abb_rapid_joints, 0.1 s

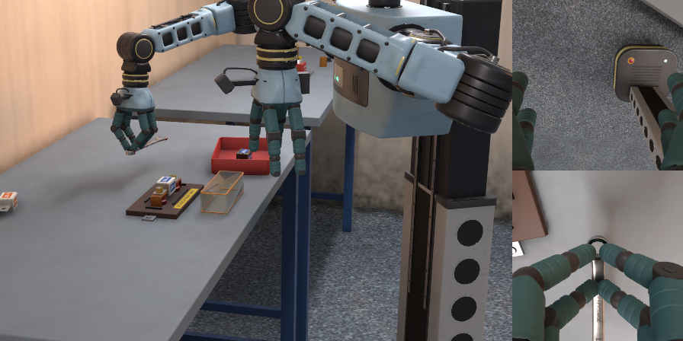R joints 98 65 -109 92 95 -74 62, 505 -352 938, 6 7 -100, 80 -60 1, 2, tips 18 -9 129, 19 9 130, -19 6 130, -19 -6 130. L joints 94 86 -71 121 -77 110 -53, 362 359 1106, 0 0 -100, 0 -100 0, 112, tips 19 66 131, 19 -66 131, -19 -66 131, -19 66 131. Torso joints 718. Base. Camera 686 1547 1466, -23 -93 -30, -97 24 0
T_ROB_R: MoveAbsJ [98.2,65.2,-108.8,92.2,95.2,-73.6,62.3], vmax, fine, tool0;
T_ROB_R: g_MoveTo 1.8;
T_ROB_R: Set_thumb [18.3,-8.8,129.2];
T_ROB_R: Set_index [18.6,9.2,129.5];
T_ROB_R: Set_middle [-18.6,6.4,129.6];
T_ROB_R: Set_ring [-18.6,-5.9,129.7];
T_ROB_L: MoveAbsJ [94.3,85.8,-71.1,120.5,-77.4,109.6,-53.1], vmax, fine, tool0;
T_ROB_L: g_MoveTo 111.7;
T_ROB_L: Set_thumb [18.6,66.1,131.0];
T_ROB_L: Set_index [18.6,-66.1,131.1];
T_ROB_L: Set_middle [-18.6,-66.1,131.1];
T_ROB_L: Set_ring [-18.6,66.1,131.0];
Set_torso [717.9];
Set_base [0.0,0.0,0.0];

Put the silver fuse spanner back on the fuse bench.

T_ROB_R: MoveAbsJ [97.3,75.5,-108.2,90.5,94.9,-75.4,43.5], vmax, fine, tool0;
T_ROB_R: g_MoveTo 0.0;
T_ROB_R: Set_thumb [18.4,15.9,113.7];
T_ROB_R: Set_index [18.6,-27.5,100.5];
T_ROB_R: Set_middle [-18.6,-29.4,100.1];
T_ROB_R: Set_ring [-18.6,31.2,98.5];
T_ROB_L: MoveAbsJ [94.3,85.8,-71.1,120.5,-77.5,109.7,-53.1], vmax, fine, tool0;
Set_base [0.0,-0.2,0.0];
